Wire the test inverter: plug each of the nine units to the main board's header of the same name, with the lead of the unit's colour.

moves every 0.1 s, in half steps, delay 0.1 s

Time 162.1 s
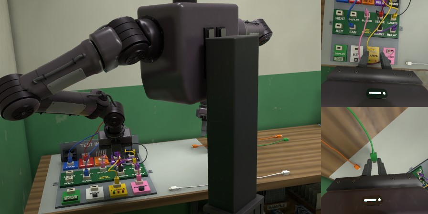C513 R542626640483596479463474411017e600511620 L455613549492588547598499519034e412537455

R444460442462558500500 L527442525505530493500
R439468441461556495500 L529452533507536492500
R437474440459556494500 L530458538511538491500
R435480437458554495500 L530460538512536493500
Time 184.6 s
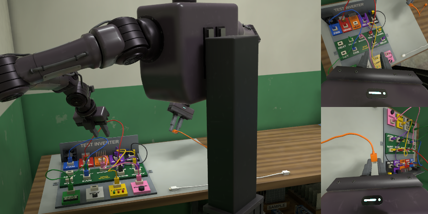C513 R507615621461579452416448482017e590516626 L445593558523580555596491473034e411524447

R460482430450548486500 L581492551518530494500
R460480427449544484500e491508505 L581500551519530495500e492532557
R460480427447542481500 L580504549520530497500
R460480430447538481500 L577504549522528495500
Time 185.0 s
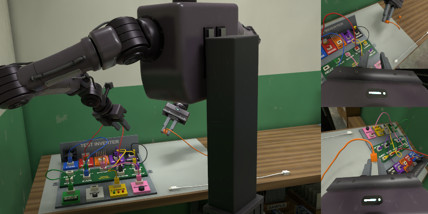C513 R497611606450563440413461531017e589517626 L463592570540572558586493449034e409531458

R462482433450536481500 L572506543519524495500
R467484439452532482500 L563506537518518496500
R474486451463526486500 L549510530513512497500
R481488466474518490500 L537514524507508499500
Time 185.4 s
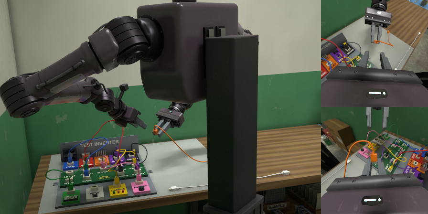C513 R489607592442546433422491562017e588521626 L478594580552562559576499435034e410539470

R491494482485510494500 L529516523504504499500
L523520523502502499500e506514533
L520522520
L518518516
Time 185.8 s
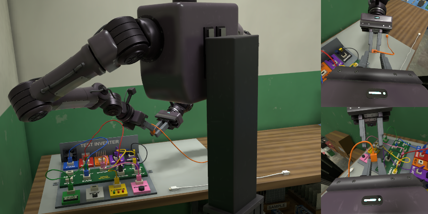C513 R487606589439542433426500567017e588523626 L484598585554560559574500432034e412544477

R500498497 L511510507
hold
hold
hold
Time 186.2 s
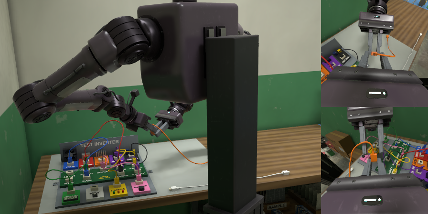C513 R487606589439542433426500567017e588523626 L486600587554560559574500433034e413546481

hold
L505504503501500502500
L508510507501500504466
L505508503501500504500
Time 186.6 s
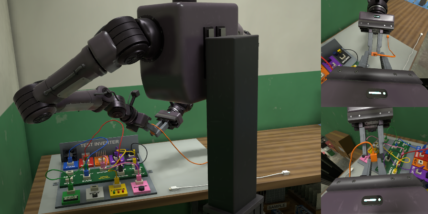C513 R487606589439543433426500567017e588523626 L487601588553560559574501433034e413546481

hold
hold
hold
hold
